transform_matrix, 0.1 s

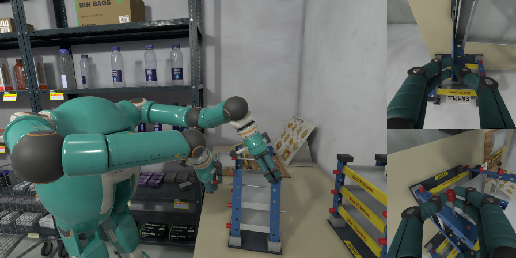R 504 32 221, 2 67 -74, -8 74 67, 6, tips 0 -13 145, 12 11 146, -12 8 146. L 680 55 258, 48 10 -87, -24 97 -1, 0, tips 0 7 144, 12 -5 146, -12 -5 146. Base. Camera 734 -578 539, -44 87 -21, 90 44 -3
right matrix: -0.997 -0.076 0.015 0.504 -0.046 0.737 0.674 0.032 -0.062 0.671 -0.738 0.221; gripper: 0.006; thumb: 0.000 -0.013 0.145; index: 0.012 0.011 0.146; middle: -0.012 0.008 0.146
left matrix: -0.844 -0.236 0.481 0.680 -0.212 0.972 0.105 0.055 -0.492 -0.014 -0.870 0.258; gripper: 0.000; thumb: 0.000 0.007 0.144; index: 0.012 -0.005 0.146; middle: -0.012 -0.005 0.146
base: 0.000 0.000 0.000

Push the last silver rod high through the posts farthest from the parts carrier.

right matrix: -0.996 -0.080 0.030 0.510 -0.038 0.734 0.679 0.032 -0.076 0.675 -0.734 0.221; gripper: 0.000; thumb: 0.000 0.008 0.134; index: 0.012 -0.010 0.135; middle: -0.012 -0.004 0.140
left matrix: -0.847 -0.234 0.477 0.678 -0.210 0.972 0.104 0.054 -0.488 -0.012 -0.873 0.257; thumb: 0.000 -0.016 0.129; index: 0.012 0.014 0.136; middle: -0.012 0.012 0.137
